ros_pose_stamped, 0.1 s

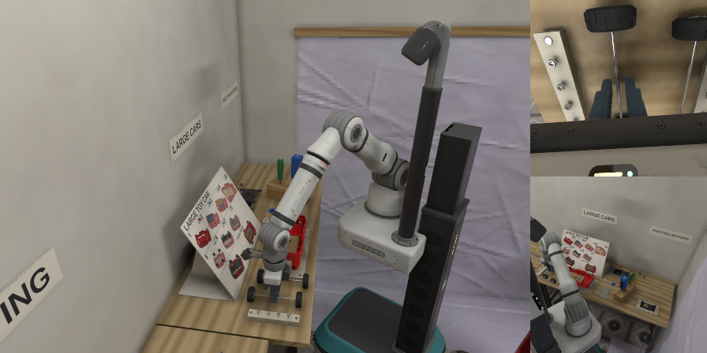R 145 596 29, 0 0 -100, 50 -86 0, 16. Camera -390 1251 867, 58 -68 -45, -76 -64 -2
pose: {position: {x: 0.1447, y: 0.5965, z: 0.0285}, orientation: {x: -0.965, y: -0.260, z: 0.001, w: 0.000}}
gripper: {position: 0.0161}

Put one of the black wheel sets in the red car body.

pose: {position: {x: 0.1452, y: 0.5970, z: 0.0281}, orientation: {x: -0.965, y: -0.261, z: 0.001, w: 0.000}}
gripper: {position: 0.0091}
